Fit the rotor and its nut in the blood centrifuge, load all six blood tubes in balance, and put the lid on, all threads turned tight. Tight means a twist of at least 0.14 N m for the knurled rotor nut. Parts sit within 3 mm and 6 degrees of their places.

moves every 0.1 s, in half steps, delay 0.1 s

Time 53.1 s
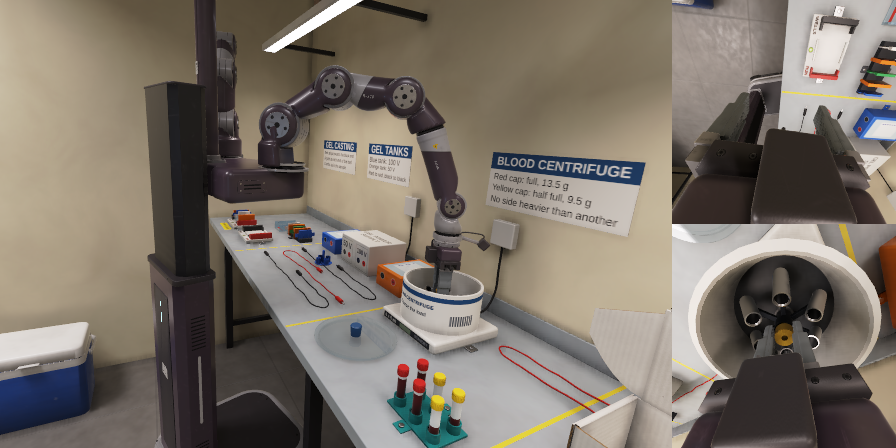C513 R571593465500600500498500600026e538475472 L389544625500600500593500536094e396427591

hold
hold
R499498502
R499498502501492498500
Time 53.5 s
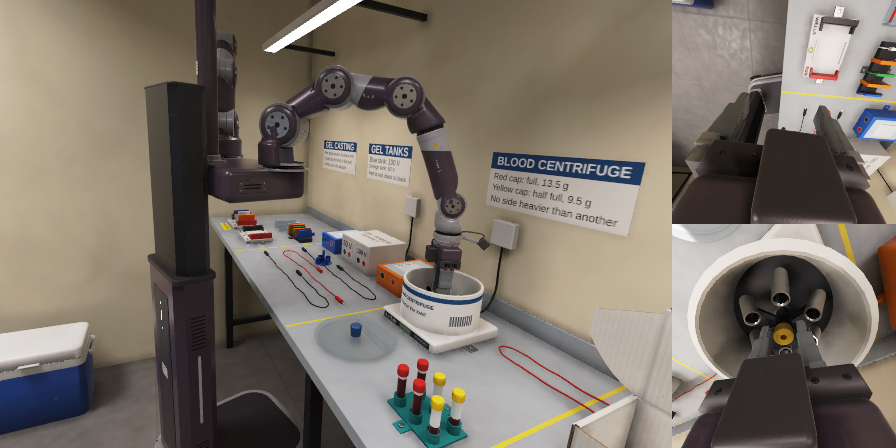C513 R571593466499600500497500600036e538475472 L389545625500600500593500536094e396427591

R498498499500454500500
R498498499500412500500
R497498500500394500500
R497498500500390500500
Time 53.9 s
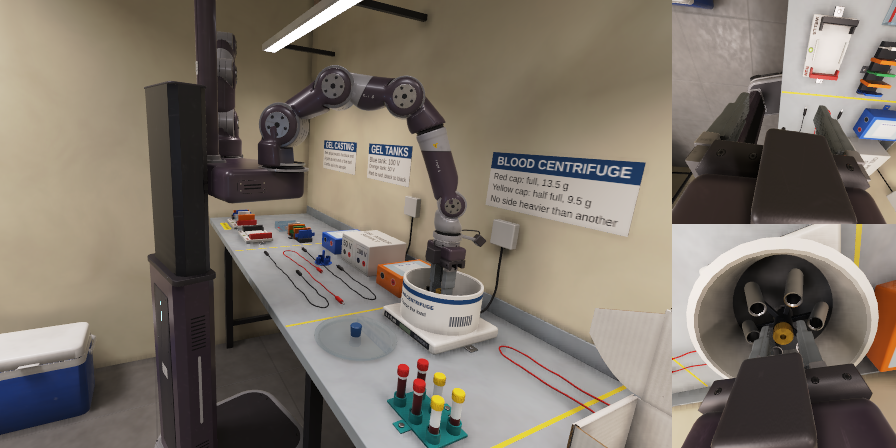C513 R571593466500600500454500589036e538475472 L389545625500600500593500536094e396427591

R498498499500390500500
R498500499500390500500
R498500499500388500500
R499498502500388500500
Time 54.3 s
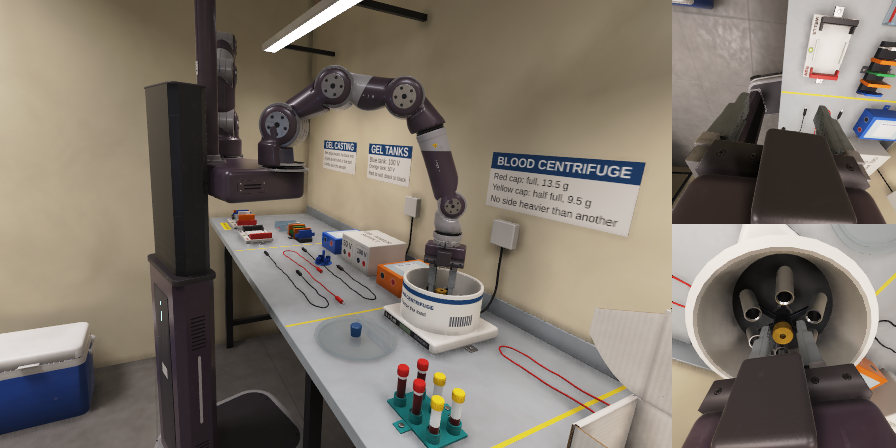C513 R571593466499600500404499527036e538475472 L389545625500600500593500536094e396427591

R499498502500388500500
R498498499500388500500
R498498499500388500500
R498498499500390500500
